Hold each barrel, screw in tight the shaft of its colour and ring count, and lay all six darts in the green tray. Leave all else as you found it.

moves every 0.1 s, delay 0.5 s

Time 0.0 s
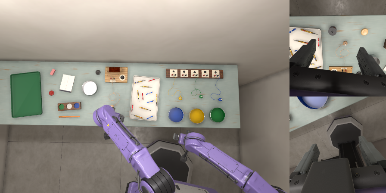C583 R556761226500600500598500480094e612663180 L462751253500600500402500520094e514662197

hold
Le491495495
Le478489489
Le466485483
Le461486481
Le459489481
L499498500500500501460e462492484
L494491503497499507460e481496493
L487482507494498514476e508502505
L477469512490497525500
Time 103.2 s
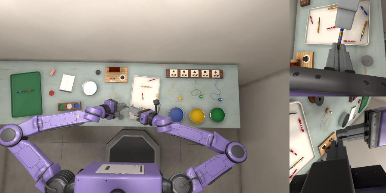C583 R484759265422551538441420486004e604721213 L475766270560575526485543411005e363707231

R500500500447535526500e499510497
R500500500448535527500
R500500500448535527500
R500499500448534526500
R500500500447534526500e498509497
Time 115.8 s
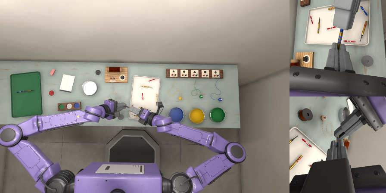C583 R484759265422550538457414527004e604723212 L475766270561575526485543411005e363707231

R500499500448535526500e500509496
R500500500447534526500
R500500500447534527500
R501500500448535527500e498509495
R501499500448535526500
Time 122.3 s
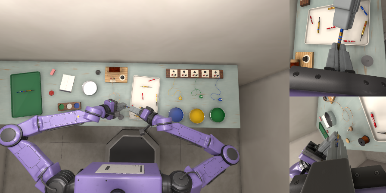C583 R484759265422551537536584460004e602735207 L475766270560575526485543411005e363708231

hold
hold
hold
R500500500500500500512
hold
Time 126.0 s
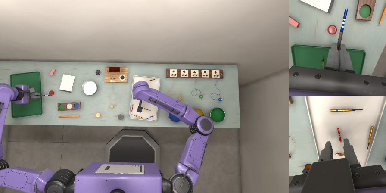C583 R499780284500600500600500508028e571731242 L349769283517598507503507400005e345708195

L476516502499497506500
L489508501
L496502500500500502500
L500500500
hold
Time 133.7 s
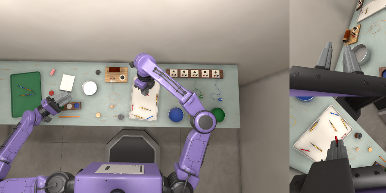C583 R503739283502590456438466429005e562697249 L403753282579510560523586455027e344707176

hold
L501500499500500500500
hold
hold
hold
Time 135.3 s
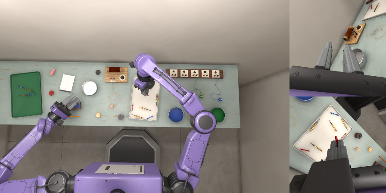C583 R503739283502590456438466429005e563697249 L411755280567513573534582453027e344706175

L565514512480505509500e522507562
L569512503480507512500e528502563
L571511493480509515500e534499562
L568508484480510517500e542494561
L564506475481510520500e546486557
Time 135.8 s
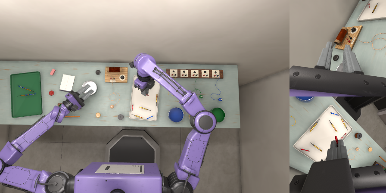C583 R503739283502590456438466429005e563697249 L431762294568530567533569436027e346714196

L557504467482510522500e549481551
L548503461484511524500e553479545
L539501456486510525500e554477537
R500500499 L530499455488510525500e554474530
L522497455490509525500e552474523
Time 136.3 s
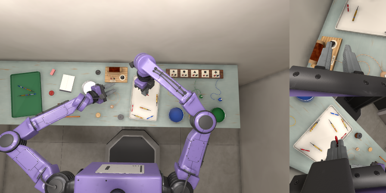C583 R503739283502590456438466429005e562697249 L463768296565562544513548413027e359715226

L515495458491507524500e548477517
L509495461493506522500e545480512
L505495467494505519500e540483508
L502496472496504516500e533484504
L501496478497503513500e526487502
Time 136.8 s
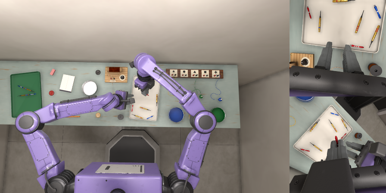C583 R503739283502590456438466429005e562697249 L485770278540590515483524404027e383705247

L500497485498502509500e518493501
L500498492499501505500
hold
hold
hold
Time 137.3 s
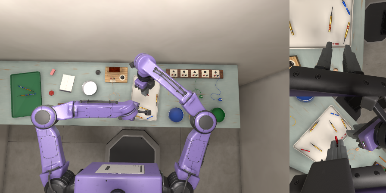C583 R503739283502590456438466429005e563697249 L490768260509600502469504405027e403695252

L500506500
L500513501
L501524501
L501531502
L501529502
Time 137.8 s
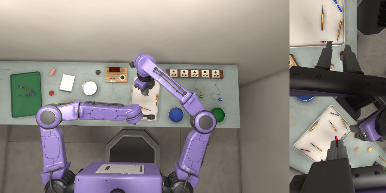C583 R503739283502590456438466429005e563697249 L490767256500600500467500406027e408693253

L500521501
L500512501500500500500
hold
hold
hold
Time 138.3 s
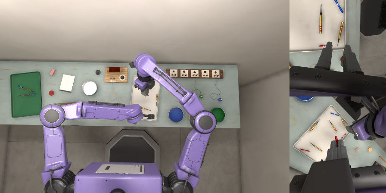C583 R503739283502590456438466429005e563697249 L490775257500600500467500406027e409697254

L500501499500500500483
L501504498
L501507497
L502510497
L501513497
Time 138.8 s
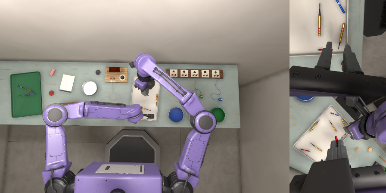C583 R503739283502590456438466429005e563697249 L490781257500600500467500406027e410701254

L501516497
L501518498
L501518499
L500513500
L500508500
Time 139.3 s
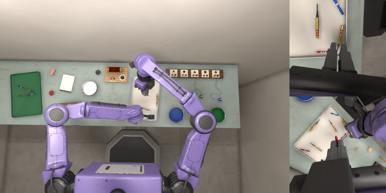C583 R503739283502590456438466429005e563697249 L491784256500600500467500406010e411702254

L500504500
hold
hold
hold
L500500500500500499489
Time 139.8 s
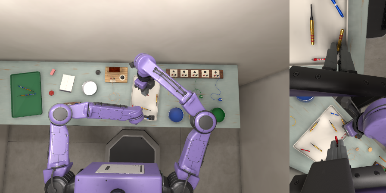C583 R503739283502590456438466429005e563697249 L491791256500600500467500406010e413706255

hold
hold
hold
L500496500
L499489500
L497479504503499497500
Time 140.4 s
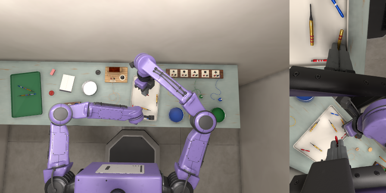C583 R503739283502590456438466429005e563697249 L491792256500600500467500406005e413707255

L493468512509498492500
L486462523516496485500
L479463534524494477500
R498502499502497497500e496494501 L473468541528493471500e421504474
R496507497504492491500 L470473545530493468500e418518465
R492515493507488484500e479487504 L472477545530494467500e426533459
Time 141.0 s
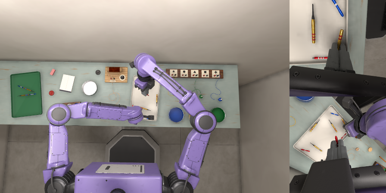C583 R503739283502590456438466429005e563697249 L491788256502600501468502405005e411705254

R485524489509484480500e468485505 L477482541530494466500e440545454
R479530488509483479500 L484487531526495470500
R474533490508484480500 L492493518519497478500
R474530494506488485500 L498497509512499486500
R477523499
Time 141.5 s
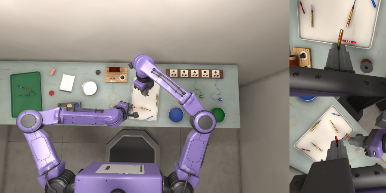C583 R503740282507590458440470426005e561696249 L481772272535585538485546412005e381703245

R484514501502498497500
R492507501 L501500500501500500500
L501500500
hold
hold
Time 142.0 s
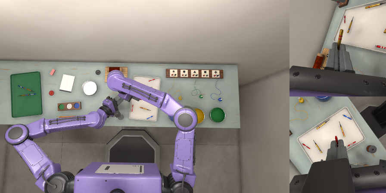C583 R493753278544586476455498411005e542693252 L474766285559546566516574435005e363720229

R498502501
R496503502499499500500
R495503502
R496502501500500500500
R497502501
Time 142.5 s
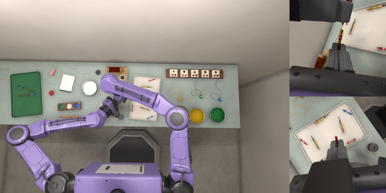C583 R489757278547586478457500410005e537696253 L474766285560543567517575436005e362721229

hold
R498501501
R498501501499501501500
R498501500494504503500
R499501500488508506500
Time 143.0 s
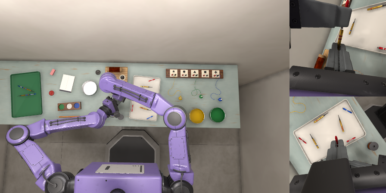C583 R487758279547585478457500410005e535697253 L474766285560543567517575436005e362721229

R499500500484510508500e496503500
R500500500483511509500
R499500500483511509500
R499500499483511509500
R499500499483511509500e490506501
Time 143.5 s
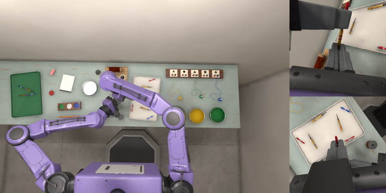C583 R486759279544585472454495411005e534698253 L474766286560543567518575436005e362721229

R500500500484510508500
R501499500489507506500
R502498499e500498500
R503498499
hold
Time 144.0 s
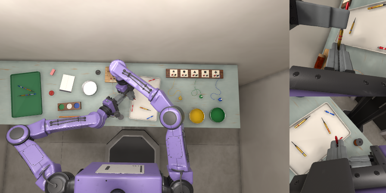C583 R486759279525577442442464427005e532700253 L474766286559544568517575436005e363721229

hold
hold
R501500500500500499510
hold
hold
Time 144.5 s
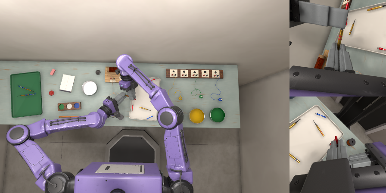C583 R487758278515571431440451437005e530701253 L475766285560543567517575436005e363721229

R500499499
R500500499501501501500
R499500500505504506500
R499501501511509511500
R498502501519515519500
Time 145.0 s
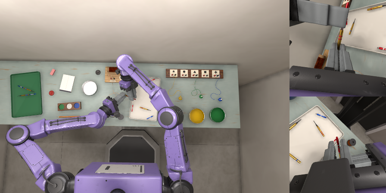C583 R487758278515571431439451437015e530701253 L474766285560543567517575436005e362721229

R498503501525520526500
R498503501530523530500
R499502501531524531500
R498501500531524531500
R498501501531524532500
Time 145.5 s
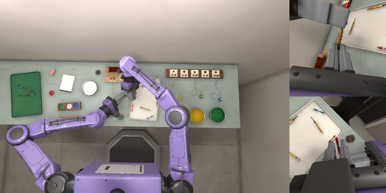C583 R486759278504577437439451437015e538699253 L474766285560543567517575436005e362721229

R498500502530524532500
R499498503529524530500
R498496502524520525500
R497496501520512519500e518511476
R497497500523498507500e507505489
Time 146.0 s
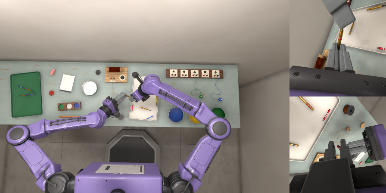C583 R485760279448585486439452437015e579702242 L474766285560543567517575436005e362721229

R499499500528487494500
R500500500533481486500
R500501500532480485500
R500501499521486489500
hold
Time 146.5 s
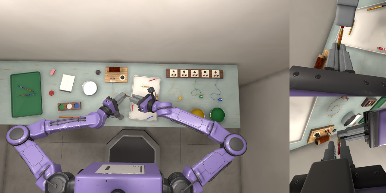C583 R485759280423553535439454435015e599711223 L475766285560543567517575436005e362721229

R500500500502498499500
hold
R500500500500500500500
hold
hold
